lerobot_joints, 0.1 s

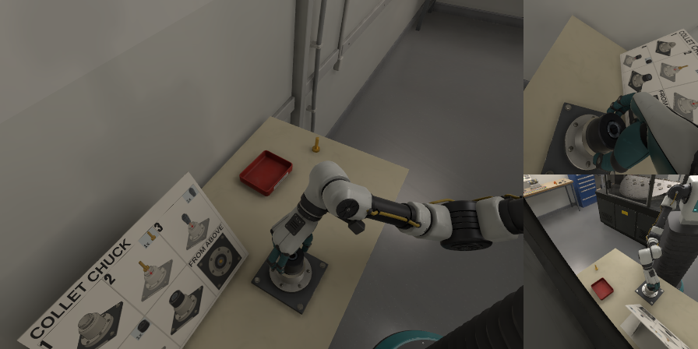R joints 26 16 91 37 -86 -31, 546 -269 99, 0 0 -100, 81 58 0, 67, tips 15 6 124, 24 88 126, 6 88 126, -10 40 63, -22 39 56. Torso joints 431. Base. Camera 606 73 815, 1 -65 -76, -100 3 -3
{"j1.pos": 26.0, "j2.pos": 16.5, "j3.pos": 91.4, "j4.pos": 37.0, "j5.pos": -85.8, "j6.pos": -30.8, "grip.pos": 69, "thumb_x.pos": 15.4, "thumb_y.pos": 6.1, "thumb_z.pos": 124.3, "index_x.pos": 24.1, "index_y.pos": 87.8, "index_z.pos": 125.5, "middle_x.pos": 6.2, "middle_y.pos": 87.6, "middle_z.pos": 125.6, "ring_x.pos": -10.0, "ring_y.pos": 40.1, "ring_z.pos": 62.6, "little_x.pos": -21.8, "little_y.pos": 39.2, "little_z.pos": 55.6, "t1.pos": 431.4, "forward.pos": 0.0, "left.pos": 0.0, "turn_left.pos": 0.0}

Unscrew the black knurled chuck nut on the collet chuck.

{"j1.pos": 22.0, "j2.pos": 8.5, "j3.pos": 96.3, "j4.pos": 12.0, "j5.pos": -81.2, "j6.pos": -4.3, "grip.pos": 69, "thumb_x.pos": 15.5, "thumb_y.pos": 6.3, "thumb_z.pos": 124.3, "index_x.pos": 24.1, "index_y.pos": 88.4, "index_z.pos": 125.5, "middle_x.pos": 6.2, "middle_y.pos": 88.2, "middle_z.pos": 125.6, "ring_x.pos": -10.1, "ring_y.pos": 40.2, "ring_z.pos": 64.6, "little_x.pos": -21.4, "little_y.pos": 39.2, "little_z.pos": 56.5, "t1.pos": 431.4, "forward.pos": 0.1, "left.pos": 0.0, "turn_left.pos": 0.0}
